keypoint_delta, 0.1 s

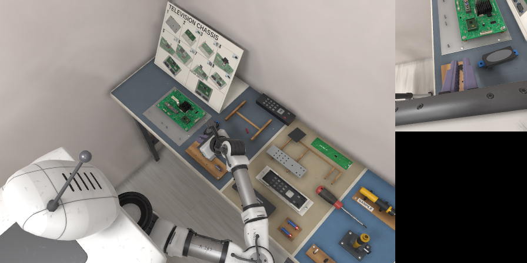R -111 1206 641, -54 64 54, 71 0 71, 8. Base. Camera 1282, -9 87 49, 99 10 0

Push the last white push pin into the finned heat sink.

R489483546505500506494500494 B500500500
